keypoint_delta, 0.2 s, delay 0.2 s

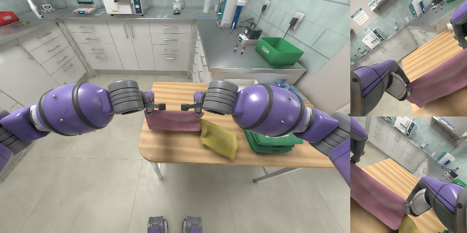R 91 379 324, 0 100 7, 0 -7 100, 0, tips 16 38 124, 16 56 125, 7 45 62, -10 43 56. L -100 378 324, 0 100 6, 0 6 -100, 0, tips 16 -39 123, 16 -57 124, 7 -45 63, -10 -43 56. Base. Head 0 52. Camera 1311, 0 78 62, 100 0 0

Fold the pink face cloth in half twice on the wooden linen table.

R499497530500498477500502477t500510497i502489496m500500500r500500500 L501498530499498477500502477t501492497i501506498m500500500r500500500 B500500500
